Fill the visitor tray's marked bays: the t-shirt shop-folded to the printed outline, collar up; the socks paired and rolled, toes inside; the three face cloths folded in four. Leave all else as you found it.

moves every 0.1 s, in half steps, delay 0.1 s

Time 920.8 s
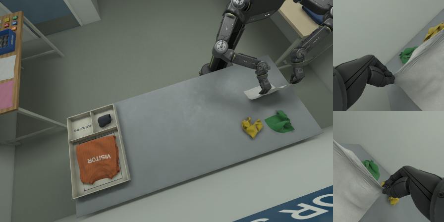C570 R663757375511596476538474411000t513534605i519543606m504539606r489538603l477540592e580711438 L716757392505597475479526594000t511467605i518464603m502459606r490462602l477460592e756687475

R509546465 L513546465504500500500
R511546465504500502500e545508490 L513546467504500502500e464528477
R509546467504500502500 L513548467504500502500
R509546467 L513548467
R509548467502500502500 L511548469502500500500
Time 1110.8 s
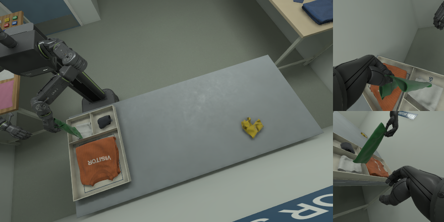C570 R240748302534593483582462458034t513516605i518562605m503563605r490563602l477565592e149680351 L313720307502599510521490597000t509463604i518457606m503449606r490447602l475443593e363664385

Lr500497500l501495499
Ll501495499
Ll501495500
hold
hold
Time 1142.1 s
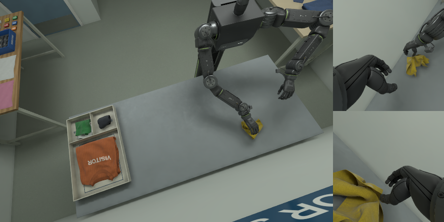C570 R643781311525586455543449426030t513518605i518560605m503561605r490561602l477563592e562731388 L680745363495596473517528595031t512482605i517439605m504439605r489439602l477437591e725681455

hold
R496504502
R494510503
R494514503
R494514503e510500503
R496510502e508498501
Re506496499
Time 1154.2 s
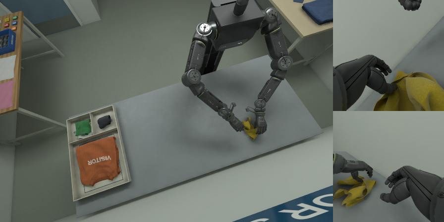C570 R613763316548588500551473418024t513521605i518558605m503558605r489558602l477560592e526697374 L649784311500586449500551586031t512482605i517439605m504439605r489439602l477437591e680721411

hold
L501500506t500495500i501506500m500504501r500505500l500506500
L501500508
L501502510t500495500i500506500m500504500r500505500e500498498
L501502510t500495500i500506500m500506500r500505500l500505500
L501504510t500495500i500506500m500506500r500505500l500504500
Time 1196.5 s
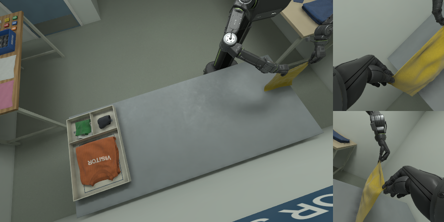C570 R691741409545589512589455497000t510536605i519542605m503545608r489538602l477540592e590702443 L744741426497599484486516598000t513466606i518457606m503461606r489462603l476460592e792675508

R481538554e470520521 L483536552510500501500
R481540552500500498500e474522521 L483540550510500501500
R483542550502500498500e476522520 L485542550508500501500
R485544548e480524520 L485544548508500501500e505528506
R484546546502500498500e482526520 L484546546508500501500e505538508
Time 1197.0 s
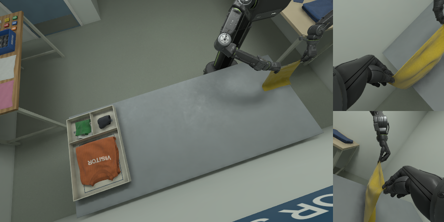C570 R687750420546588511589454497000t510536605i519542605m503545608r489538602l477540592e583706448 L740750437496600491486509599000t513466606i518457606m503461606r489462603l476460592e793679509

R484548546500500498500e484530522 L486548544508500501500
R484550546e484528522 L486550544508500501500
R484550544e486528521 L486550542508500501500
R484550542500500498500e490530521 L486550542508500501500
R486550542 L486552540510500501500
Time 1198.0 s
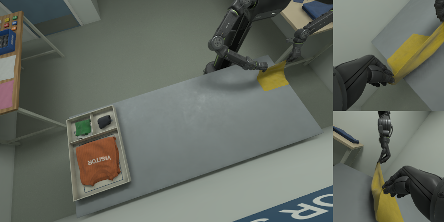C570 R682771438548587512587452497000t510536605i519542605m503545608r489538602l477540592e576719458 L735771454494600503486496599000t513466606i518457606m503461606r489462603l476460592e793692509

R491538527 L493536527
R492530521500500498500 L494528521504500500500
R495516513 L495516513502500500500
hold
R498500502
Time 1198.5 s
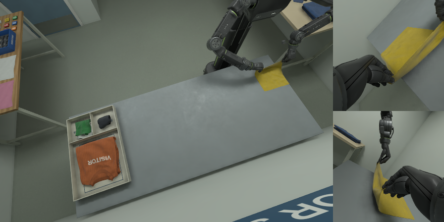C570 R680780444550586512587450497000t510536605i519542605m503545608r489538602l477540592e576725463 L733780461494600508486491599000t513466606i518457606m503461606r489462603l476460592e792698510

hold
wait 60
L500498500
R500496496 L501496494
R501490488 L503492486
R502486480 L506488475
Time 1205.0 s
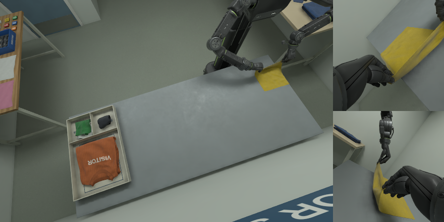C570 R680780443550586512587450497000t510536605i519542605m503545608r489538602l477540592e576725463 L733780460494600508486492599000t513466606i518457606m503461606r489462603l476460592e792698510

R505482471 L507484467502500500500
R507480465e514488481 L510482459
R508480459e518488478 L511480453502500502500
R510482455500500498500e522494478 L513480450502500502500
R513482452 L515482450
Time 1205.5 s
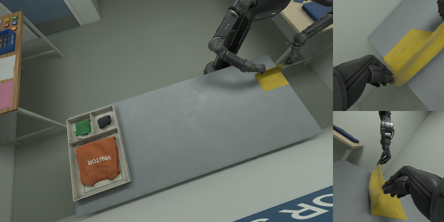C570 R681777436550586512587450497000t510536605i519542605m503545608r489538602l477540592e578723460 L735777451493599509486490599000t513466606i518457606m503461606r489462603l476460592e791695507

R515484450500500496500 L517484450502500500500e489478473
R515488450 L517488450504500500500
R515498450 L515496448504500500500
R515506450498500498500 L515506448504500500500
R515514452498500496500 L515514450504500500500
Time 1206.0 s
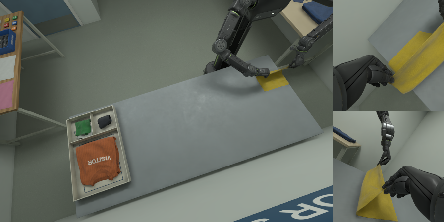C570 R684775426551585513586449497000t510536605i519542605m503545608r489538602l477540592e584724456 L738775441493599512486487598000t513466606i518457606m503461606r489462603l476460592e789691501

R513520452 L515520452504500502500
R512526455500502496500 L514526456504500502500
R512530457 L512530459
R512534459 L512532461502500500500
R512534461498500498500 L512534461
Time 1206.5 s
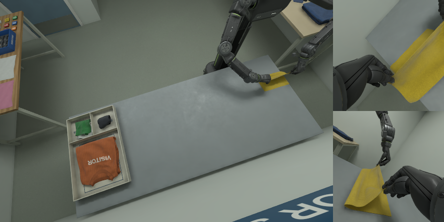C570 R688780414554583512584446497000t510536605i519542605m503545608r489538602l477540592e594728455 L742780430492598515487484598000t513466606i518457606m503461606r489462603l476460592e785692495

R511534465 L513532465e472510465
R509530469 L511530467500500500500e475512470
R508524475 L509522473
R504518482 L506518481
R503510490 L503510490
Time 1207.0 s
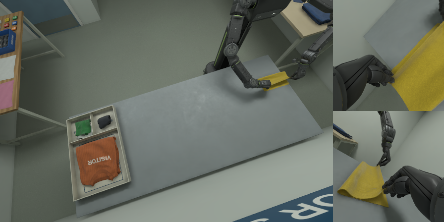C570 R691787406555583512584445498000t510536605i519542605m503545608r489538602l477540592e607732453 L744787422492598516487483598000t513466606i518457606m503461606r489462603l476460592e780695488

hold
hold
hold
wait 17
R500502498500500502500 L500504498
R499506494 L501510492498500498500
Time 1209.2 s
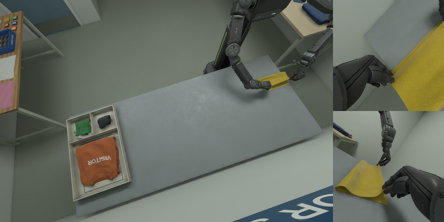C570 R691788405554583512584446498000t510536605i519542605m503545608r489538602l477540592e610732453 L745788421492598516487483598000t513466606i518457606m503461606r489462603l476460592e779696487

R501510490500500504500 L503514488496500498500
R503510490 L503514488
R503510490500502504500 L503514488496500500500
R501510490500502504500 L503514488496500500500
hold
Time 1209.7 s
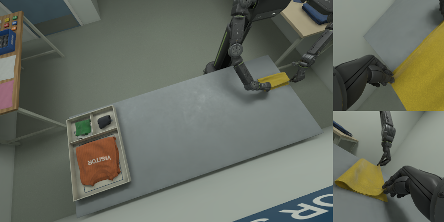C570 R692791403553584512585447497000t510536605i519542605m503545608r489538602l477540592e615732452 L745791418493599514487485598000t513466606i518457606m503461606r489462603l476460592e777698486

R500502498
hold
hold
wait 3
R496496502
hold
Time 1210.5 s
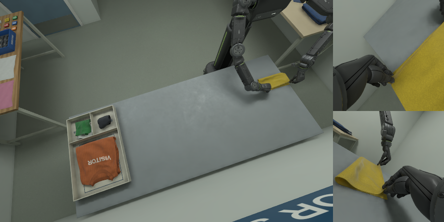C570 R692792402551585512586449497000t510536605i519542605m503545608r489538602l477540592e618731452 L746792417492599513487486598000t513466606i518457606m503461606r489462603l476460592e777699486

hold
hold
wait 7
Rt503514495i498493497m501493496r500502500l499502500 Lt501485495i500508497m500502498r500498500l500499500
Rt503503499i499502500m500501498r499510501l497510501 Lt500498498i500497500m500492500r500493500l498492501
Rt502489500i499513501m500513500r499516501l498517501 Lt500513499i500485500m500483501r498480501l498478501
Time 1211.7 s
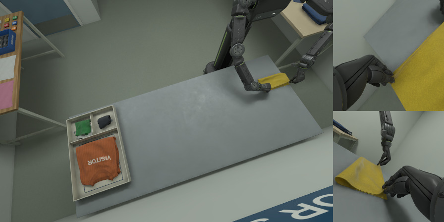C570 R692792402552585512586448497000t510536605i519542606m503545608r489539602l477540592e618731452 L746792417492599513487486598000t513466606i518457606m503461605r489461603l476459592e777699486

Rt502483499i499517501m500511498r500516500l500521500 Lt500519499i500480500m500477500r500480500l500477500
Rt502481498i499518499m500512498l502514499 Lt500519499i499481499m500482500l501484499
Rt501489499i499509499m500506498r501508499l502506499 Lt500511499i500489499r501491499
Rt500496500i500503499l501502499 Lr500494499l501497499
Ri500499500r500504500
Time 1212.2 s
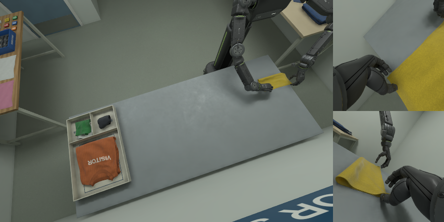C570 R692791402551585512586449497028t513519604i518561605m503559605r489556602l476561592e618731452 L746792417492599513487486598034t512484605i518437606m503437606r489440602l476436592e777699486

Rr500502500 Lr500498500
Ll501499500
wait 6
R492496505t500497500i500503500m500503500r500503500l500503500 L505494506496504498500t500505500i500495500m500495500r500495500l500495500
R484496504498502502500 L509490507492510497500t500508500i500492500m500492500r500492500l500494500
R476496504498504502500 L517486512488516497500
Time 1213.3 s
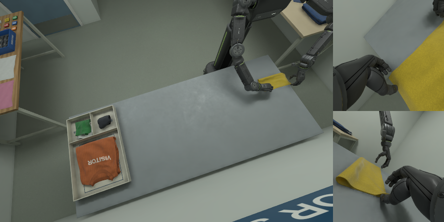C570 R691791402551585512586449497031t512518605i518561605m503561605r489562602l477563592e617731452 L746792417493599512488487598041t513487604i518434605m503434606r489434602l477431592e777699486

R472494503498508502500 L521484514484522498500l500497500
R470492503498510502500 L524488518480526498500l500498500
R470488503496510502500 L522492520478528500500
R472484505496510504500 L522498522476528502500
R474478505498510504500 L520498522476530504500
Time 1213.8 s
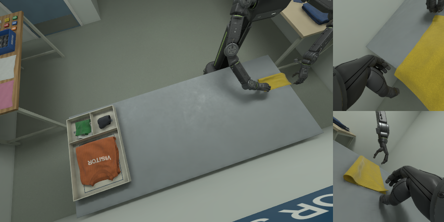C570 R685790402550586507587450492034t512516605i518563605m503563605r489563602l477565592e607732453 L751790420496600499505501600052t513493604i518428605m503429606r489428602l477426592e783699494

R478474506498512502500 L518500524476530504500
R480470506498512502500 L516500525476530504500
R480466506498512502500 L517502526474530505500
R480462504498512502500 L515502527474530505500
R480462504498510502500 L513502527474530505500
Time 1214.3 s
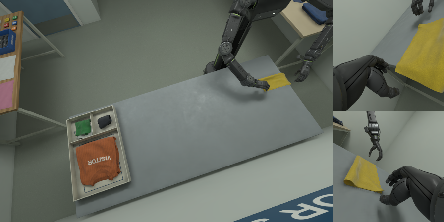C570 R681785402548588502587453486034t512516605i518563605m503563605r489563602l477565592e595729454 L755790423491598484525518595052t513493604i518428605m503429606r489428602l477426592e789705506

R480460506498510502500 L509500525477530506500
R477460506498512504500 L507502525477528506500
R475458507498512504500 L502502524477528506500
R470456505498514504500 L500504522477528510500
R467456507498516504500e454448499 L498504520479530514500
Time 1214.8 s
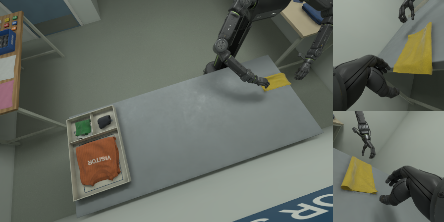C570 R676776403545589496587455478034t512516605i518563605m503563605r489563602l477565592e585723455 L757790429481593468546537581052t513493604i518428605m503429606r489428602l477426592e790712517

R465454507499516506500 L498504520481530516500
R461450508499516506500 L496506520484530518500
R457446508499516506500 L496508522484530518500
R455444510499518506500 L496510522484530518500
R453442511499518506500 L496510522482530518500
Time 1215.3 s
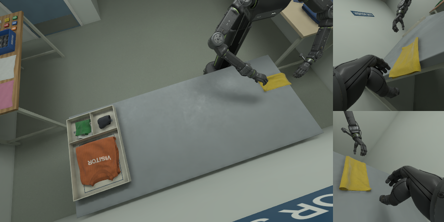C570 R667765404540591489585459468034t512516605i518563605m503563605r489563602l477565592e574709455 L755792433462584462557554562052t513493604i518428605m503429606r489428602l477426592e788718518

R453440513499516506500 L494510523484530518500
R453440513498514504500 L494510521483528516500
R455444512498514504500 L496510518485526514500
R461454510500512504500 L496508517487522511500
R467464507501510506500 L495506513491516509500
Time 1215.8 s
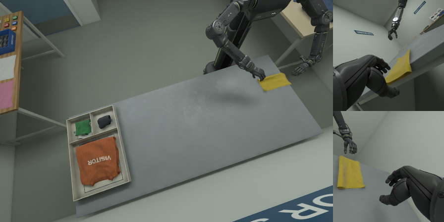C570 R657753406535592483582461458034t512516605i518563605m503563605r489563602l477565592e568686455 L754794437444574462561567542052t513493604i518428605m503429606r489428602l477426592e781725512

R480478506 L497504508495510507500
hold
R498496502
R500498502500500500500
hold
hold
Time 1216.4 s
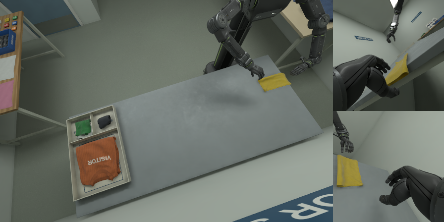C570 R654749406533593482581462455034t512516605i518563605m503563605r489563602l477565592e568674455 L754795438439570464561571536052t513493604i518428605m503429606r489428602l477426592e777729508

hold
hold
R500500502
hold
Re502506498
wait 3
L496498500
L492498497
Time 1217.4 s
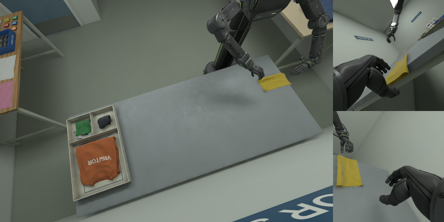C570 R654750406533593482581462455034t512516605i518563605m503563605r489563602l477565592e568675455 L754794438439570464561571536052t513493604i518428605m503429606r489428602l477426592e777728508

L487498491
L483498490
L481500488
L479500486
L477502486
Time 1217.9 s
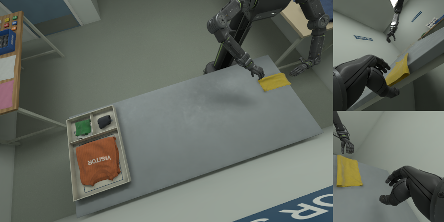C570 R654750406533593482581462455034t512516605i518563605m503563605r489563602l477565592e568675455 L751795436439570464561571536052t513493604i518428605m503429606r489428602l477426592e776729507

L477504486
L477504486
L479504486
L479504486
L477506488
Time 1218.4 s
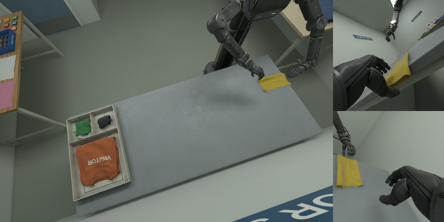C570 R654750406533593482581462455034t512516605i518563605m503563605r489563602l477565592e568675455 L746796433439570464561571536052t513493604i518428605m503429606r489428602l477426592e774730505

L477510488
L479512492
L483518494
L490522497
L490516499
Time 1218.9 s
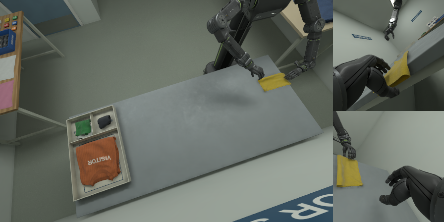C570 R654750406533593482581462455034t512516605i518563605m503563605r489563602l477565592e568675455 L742798430439570464561571536052t513493604i518428605m503429606r489428602l477426592e769732502

L486508499
L484500500
L484498498
L490498499
hold
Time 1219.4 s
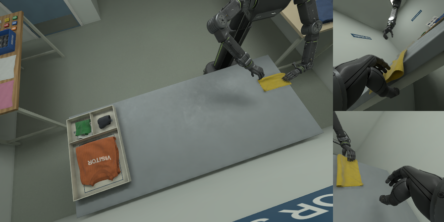C570 R654750406533593482581462455034t512516605i518563605m503563605r489563602l477565592e568675455 L739801429439570464561571536052t513493604i518428605m503428606r489428602l477426592e766734500

hold
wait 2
L498500502
L496502502m501500499
L494502501
L492502501
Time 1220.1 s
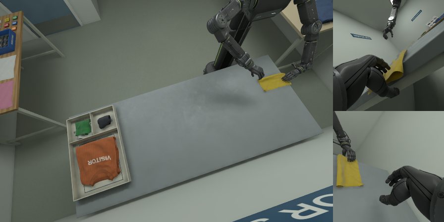C570 R654750406533593482581462455034t512516605i518563605m503563605r489563602l477565592e568675455 L738801429439570464561571536052t513493604i518428605m503428605r489428602l477426592e766734500

L490500499i500501500
L490500499
Lm500501501
hold
Li499502500
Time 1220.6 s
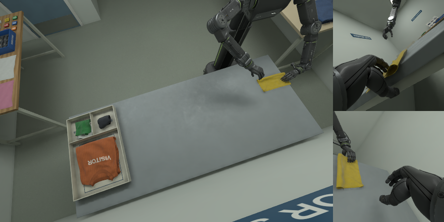C570 R654750406533593482581462455034t512516605i518563605m503563605r489563602l477565592e568675455 L737801428439570464560571536053t513493604i518428605m504427605r489428602l477426592e765735500

hold
Lm499502500
L498498502
L500494502
L502490502i500502500m500502500
L502484502m500502500
L502478502i501500500m500501500
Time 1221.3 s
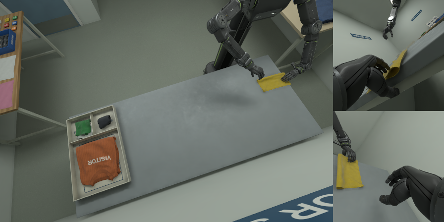C570 R654750406533593482581462455034t512516605i518563605m503563605r489563602l477565592e568675455 L737800428439570464561571536051t513493604i517429605m503429605r489428602l477426592e766734500

L502474498m500499500
L501470494
L501470492i500499500
L499468494
L500470496
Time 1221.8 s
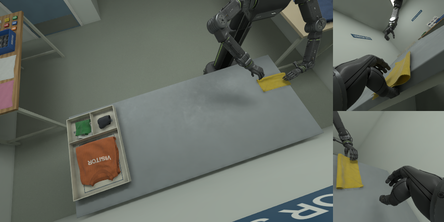C570 R654750406533593482581462455034t512516605i518563605m503563605r489563602l477565592e568675455 L737795427439571464561571536053t513494604i518429605m503428605r489428602l477426592e771731502

L498470498
L494472499t500498500
L490476499
L488486497
L486494497t501497501
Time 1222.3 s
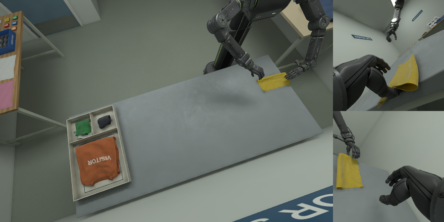C570 R654750406533593482581462455034t512516605i518563605m503563605r489563602l477565592e568675455 L736789426439571464561571536054t512495604i518429605m503428605r489428602l477426592e775728504

hold
Lt501493501
Lt502491501
Lt502490500
Lt502489500
L494500501t503488500
L498496502t503487500
L502494504t503486500
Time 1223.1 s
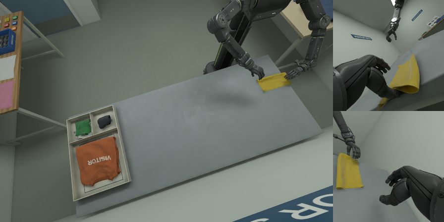C570 R654750406533593482581462455034t512516605i518563605m503563605r489563602l477565592e568675455 L736789426440571464561570536057t512498604i518429605m503428605r489428602l477426592e776727504

L504492504t503486500
Lt501494500
L496498502t499505500
L492498501t498507500
L490498501t499506500
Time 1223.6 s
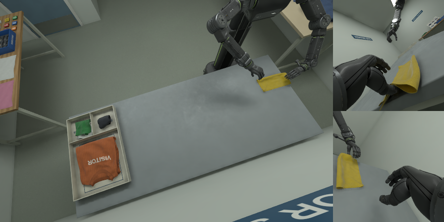C570 R653750406533593482581462455034t512516605i518563605m503563605r489563602l477565592e568675455 L736788426439571464561571536047t514488605i518429605m503428605r489428602l477426592e776727504

L494498501
Lt500502500
hold
hold
L502500504t500495500i500505500m500505500r500505500l500504500
L502502504
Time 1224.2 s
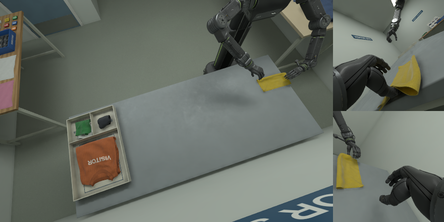C570 R654750406533593482581462455034t512516605i518563605m503563605r489563602l477565592e568675455 L735788425439570464561571536052t513493605i518429605m503428605r489428602l477426592e776727504

L505504506i500505500m500505500r500505500l500504500
L505506506t500496500i500505500m500505500r500505500l500503500
L505506506t500496500i500505500m500505500r500505500l500504500
L504506504t500496500i500505500m500505500r500505500
L504504504t500496500i500505500m500505500r500505500l500503500
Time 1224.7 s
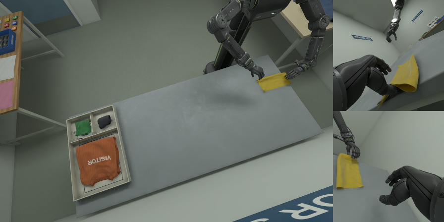C570 R654750406533593482581462455034t512516605i518563605m503563605r489563602l477565592e568675455 L736789426439570464561571536037t513486605i518437605m503437605r489436602l477433592e775728504

L505504506t500496500i500505500m500505500r500505500l500504500
L505504506t500496500i500505500m500505500r500505500
L505504506t500496500i500505500m500505500r500505500l500503500
L505504506t500495500i500505500m500505500r500505500l500504500
L505506506t500495500i500505500m500505500r500505500l500504500
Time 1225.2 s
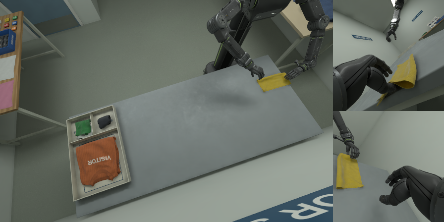C570 R654750406533593482581462455034t512516605i518563605m503563605r489563602l477565592e568675455 L737791427439570464561571536024t513481605i518444605m503444605r489444602l477438592e775728504

L505506506t500495500i500505500m500505500r500505500l500504500
L504506504t500495500i500505500m500505500r500505500l500505500
L504504504t500495500i500505500m500506500r500505500l500505500
L503504506t500495500i500506500m500506500r500505500l500506500
L502502504t499495500i500506500m500506500r500506500l500506500
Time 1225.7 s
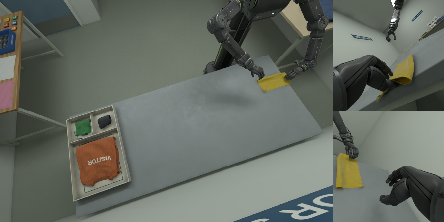C570 R654750406533593482581462455034t512516605i518563605m503563605r489563602l477565592e568675455 L738792427439570464561571536009t513473605i518452606m503452606r489451602l477445592e774729504

Lt499495500i500506500m500506500r500506500l500506500
Lt500495500i500506499m500506500r500506500l500506500
Lt500494500i500506499m500506500r500506500l500506500
Lt500493499l500506500
Lt500493499i499503499m501503498l500507499
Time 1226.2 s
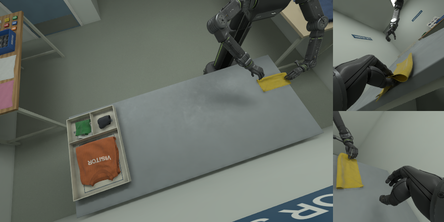C570 R654750406533593482581462455034t512516605i518563605m503563605r489563602l477565592e568675455 L738792427439570464561571536000t512470606i518458606m503459607r489460603l476454592e774729504

Lt501490497i499505498m501504497
Lt501486495i499508497m501506497
Lt501483494i499510496m501507497
Lt501484494
Lm500497500r500497500l499498500
Lm500497500
hold
